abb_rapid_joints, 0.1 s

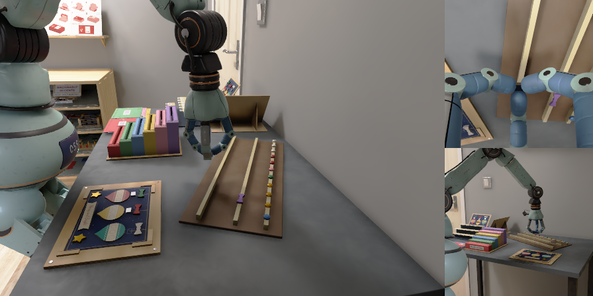R joints 35 34 95 11 41 1, 431 -305 78, 6 0 -100, 72 -69 4, 8, tips 0 -12 132, 10 6 133, -10 6 132. Torso joints 257. Base. Camera 349 -848 336, 18 90 -40, 98 -19 2
MoveAbsJ [35.0,34.4,95.2,10.9,40.8,0.8], vmax, fine, tool0;
g_MoveTo 7.8;
Set_thumb [0.0,-12.2,132.3];
Set_index [10.5,5.6,132.6];
Set_middle [-10.0,5.7,132.4];
Set_torso [256.8];
Set_base [0.0,0.0,0.0];

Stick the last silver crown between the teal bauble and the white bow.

MoveAbsJ [39.2,33.9,97.7,13.0,39.2,-23.7], vmax, fine, tool0;
g_MoveTo 0.0;
Set_thumb [0.0,-5.8,127.8];
Set_index [0.0,0.6,125.1];
Set_middle [-0.5,0.2,124.9];
Set_base [-0.2,-0.2,0.0];
